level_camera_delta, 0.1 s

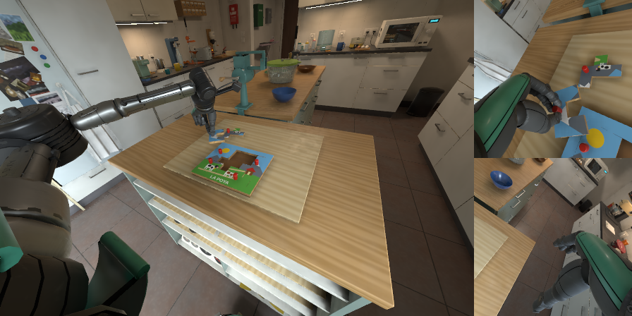R 314 -79 290, 0 100 0, 51 0 86, 96, tips 15 -12 123, 21 106 124, 4 106 125, -13 107 122, -28 104 102. L -124 294 540, 0 100 0, 38 0 -92, 5, tips 14 -37 124, 24 -58 126, 6 -57 124, -10 -42 56, -22 -42 51. Base. Head 31 30. Camera 381, -6 62 78, 100 9 0

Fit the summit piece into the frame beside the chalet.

R500500500 L522500486500548500495t502491497i498507498m500504498r499499499l500500499 B500500500
